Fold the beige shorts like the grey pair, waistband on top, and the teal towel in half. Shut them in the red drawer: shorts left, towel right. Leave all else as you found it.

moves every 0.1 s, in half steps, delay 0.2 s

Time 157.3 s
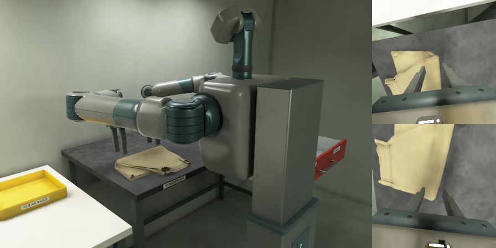C515 R455625617507599492430511571058e535548626 L419625584507599493430510571057e408550504

hold
R501504498 L503504499
R501510498 L502510501
R501518498 L502518501
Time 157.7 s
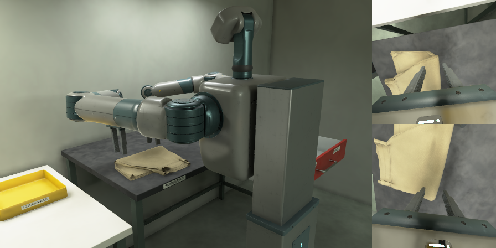C515 R455626617507599493430510571058e535548626 L419626585507599493430510571057e408550504

R498524499 L499524502498500499500
R498528499499500497500 L500528500
R499530497 L500530500
R499532497 L500532500
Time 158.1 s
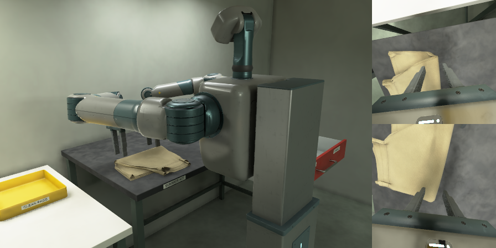C515 R455629617507599493430510571058e535549626 L419629585507599492430511571057e408552505

R499532497 L500532500501500498500
R499530497 L499530502
R499528497 L499528502
R499526497500500500500 L500526500e509514516
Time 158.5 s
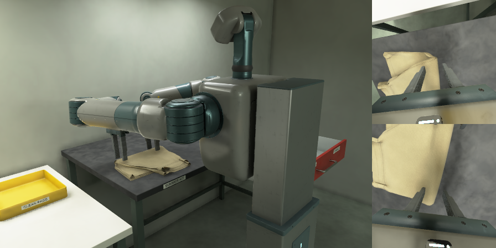C515 R454634617508599492430512571058e533553625 L418634585508599492430512571057e409555506

R499522497 L500522500498500499500
hold
hold
hold
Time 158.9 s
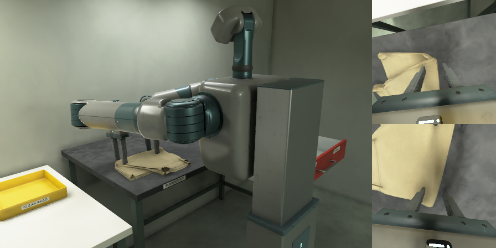C515 R454639617509599492430512571058e532555624 L418639586509599491430512571057e410558507

R501502498500500500500
hold
hold
hold
R503500497500500500494 L503502497500500500496
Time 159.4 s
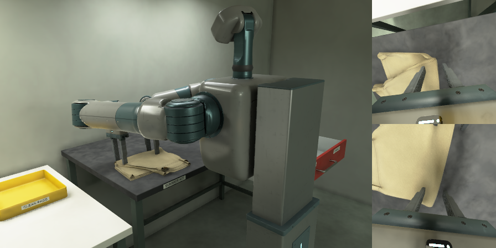C515 R454639617509599491430512571058e532556624 L418639586509599491430513571057e410558508

R504500495498500499490 L504502495500500500491
R506500496 L505502493498500499500
R506500496498500499495 L505500493498500499496
R506500494499500497500 L507500492499500497500
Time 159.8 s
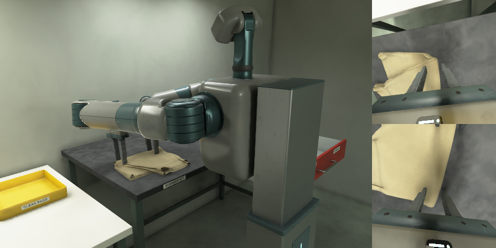C515 R454639617509599491430513571048e532556624 L418639586509599491430513570048e410558508

R506500494499500497496 L507500492499500497495
R507502492497500497500 L507500492497500497500
R506502494497500497495 L506500494497500497495
R507502492497500497500 L506500494497502497500
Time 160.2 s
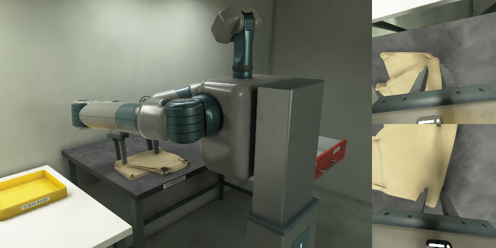C515 R455639616510599489431515570040e532556624 L419639585511599490430515570039e410558507

R506500494497500497495 L506500494497502497496
R507500492495500496500 L507500492495500496500
R507502492496500494495 L507502492495500496495
R507502492496500494500 L507500492493500495500
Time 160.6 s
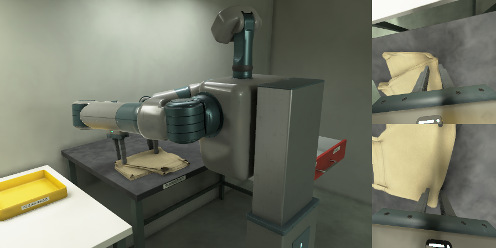C515 R455639615512598487431518570031e531556624 L420639584513598488431518570031e411559508

R507502492496500494495 L507502492495500496494
R506500494 L507500492497500497500
R509500493499500497490 L507500492499500497490
R509500493500500500490 L508498490498500499490
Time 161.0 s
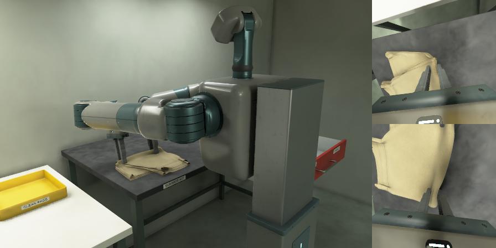C515 R456639615515598485432522570023e530557623 L421639583515598485432521570023e412559509

R512500491500500500492 L508500488498500499492
R509500493500500500492 L508500490500500500492
R506502494500500500494 L505500493500500500494
R504502495500500500494 L502504494500500500494
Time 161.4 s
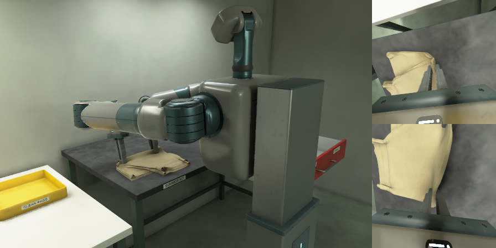C515 R457638614515598484432522570013e531557623 L422638583516598484432522570012e411559509

R503502497500500500494 L501504496500500500494
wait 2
R506486496 L505486491
R510468491 L510470489
R515450486502498501500 L514452484501500503500
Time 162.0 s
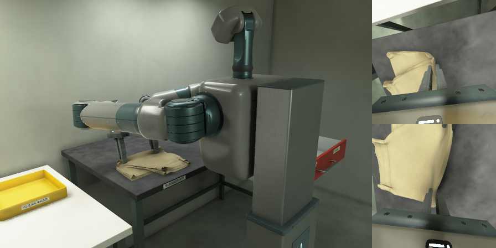C515 R457638613515598484432522570012e531557623 L422638582516598485432522570011e411559508

R519438483503500503500 L517440481503500503500
R525432477505500504500 L524432475503500503500e483458477
R532430469 L530428468503500503500
R539428461505500504500e531456515 L537426462505500504500
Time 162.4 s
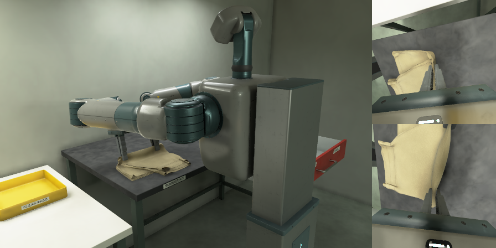C515 R459632612515598485431521570011e534553625 L423632581515598485431521570007e409555506

R546424455503500503500e537452515 L544424454504500506500
R550422450505500504500e541448515 L550422448504500506500
R556420446505500504500 L554422443504500506500
R558418444504500506500 L556418444505500504500
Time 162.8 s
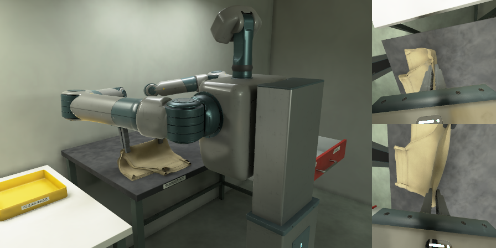C515 R464620606512599488431517570011e540545628 L429620575512599488431517570007e405547499

R557414442506500506500 L557416442505500504500
R559414442506500506500 L557416442506500506500
R559416441507500505500 L558416440506500506500
R556416444506500506500 L555416441506500506500e497442471
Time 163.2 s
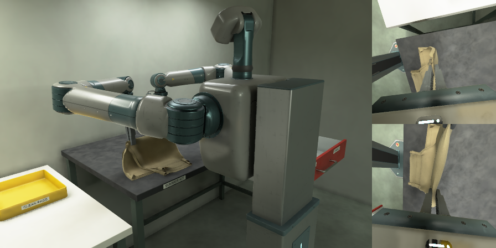C515 R473607598508599491430512571011e548537630 L438607566509599492430512571007e402539492

R553416447506500506495 L554416445506500506500
R547414453506500506495 L547416451506500506500
R543416458507500505495e520440490 L541416457506500506500
R537416462507500505500 L534416463506500506500
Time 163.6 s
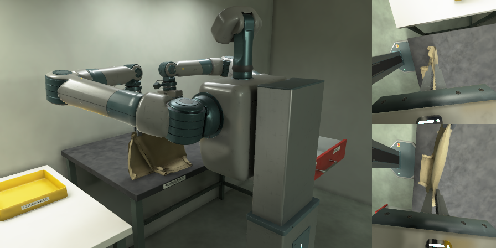C515 R481595589504600495430507571009e555528631 L446595558505600496430506571007e401530487

R533418467507500505500 L530418468506500506500
R527422471506500506500 L527422473504500506500
R523428476506500506500 L523428476504500506500
R519434481506500506500 L519434481504500506500
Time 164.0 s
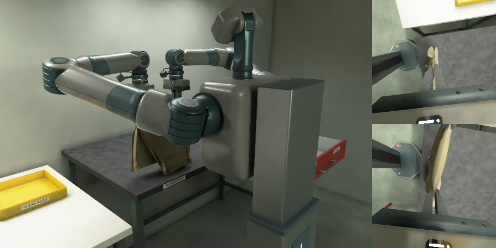C515 R488580582500600500430500571008e558518629 L453580551500600501430500571007e402520483

R516444485505500504500 L515442482
R510460491 L510462489503500503500
L505478493
hold
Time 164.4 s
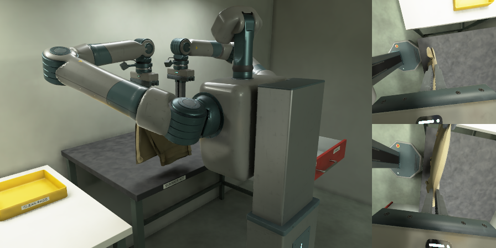C515 R492569579496600503430495571008e561511627 L456569548497600503430495571007e403513481

hold
hold
R503498497
hold
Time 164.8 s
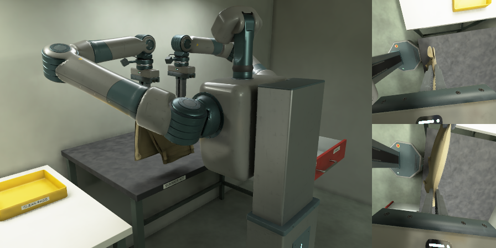C515 R492567578496600503430495571008e561509627 L456567547497600504430494571007e404511481

hold
hold
hold
hold
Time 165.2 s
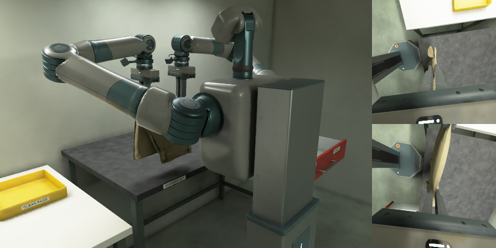C515 R492567578496600504430495571008e561509627 L457567547497600504430495571007e404511481

hold
hold
hold
hold
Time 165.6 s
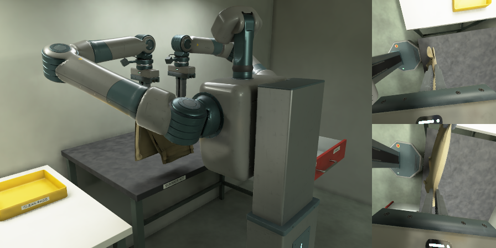C515 R492567578496600504430495571008e561509627 L456567547497600504430495571007e404511481

hold
hold
hold
hold
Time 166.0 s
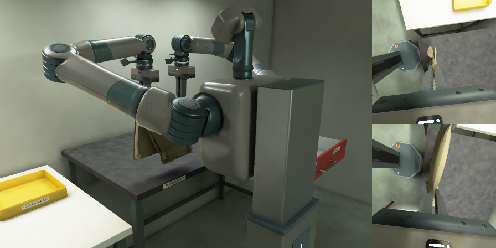C515 R492567578496600504430495571008e561509627 L456567547497600504430495571007e404511481

hold
hold
hold
hold
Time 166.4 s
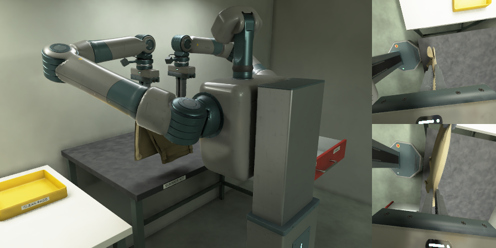C515 R492567578496600504430495571008e561509627 L457567547497600504430495571007e404511481

L501498496
hold
hold
hold
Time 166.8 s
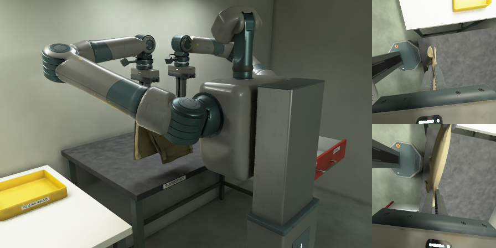C515 R492567578496600504430495571008e561509627 L456567547497600504430495571007e404511481

hold
hold
hold
hold
